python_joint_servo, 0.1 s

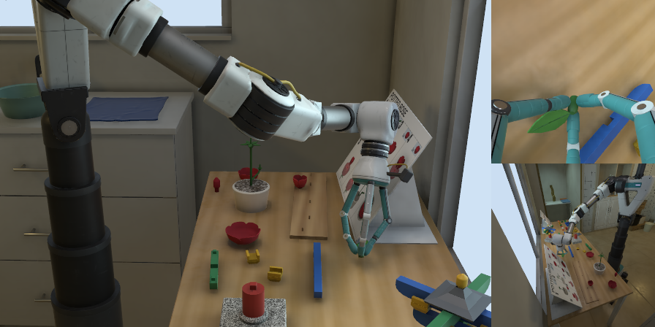R joints 51 24 -69 61 51 -103 -143, 558 -327 43, -32 -35 -88, -95 11 30, 9, tips 0 -10 199, 10 6 199, -9 6 199. Torso joints 477. Base. Camera -98 -1296 699, 35 86 -37, 93 -37 -1
arm.servo_j([0.898, 0.427, -1.207, 1.057, 0.889, -1.803, -2.497])
arm.gripper.move(0.009)
arm.move_thumb(0.000, -0.010, 0.199)
arm.move_index(0.010, 0.006, 0.199)
arm.move_middle(-0.009, 0.006, 0.199)
torso.move(0.477)
base.move(0.000, 0.000, 0.000)

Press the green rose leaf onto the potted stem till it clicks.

arm.servo_j([0.835, 0.516, -1.093, 1.390, 0.948, -1.879, -2.306])
arm.gripper.move(0.000)
arm.move_thumb(0.000, -0.006, 0.198)
arm.move_index(0.003, 0.002, 0.197)
arm.move_middle(-0.003, 0.002, 0.197)
